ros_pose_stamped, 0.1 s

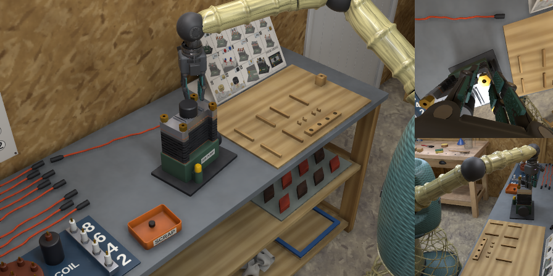R 833 -36 240, 0 -1 -100, -77 -64 0, 34. Camera 92 1217 1197, 38 -69 -62, -88 -48 -1
pose: {position: {x: 0.8331, y: -0.0365, z: 0.2404}, orientation: {x: 0.906, y: -0.424, z: 0.002, w: 0.004}}
gripper: {position: 0.0337}

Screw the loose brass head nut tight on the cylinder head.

pose: {position: {x: 0.8329, y: -0.0359, z: 0.2401}, orientation: {x: 0.969, y: -0.248, z: 0.002, w: 0.003}}
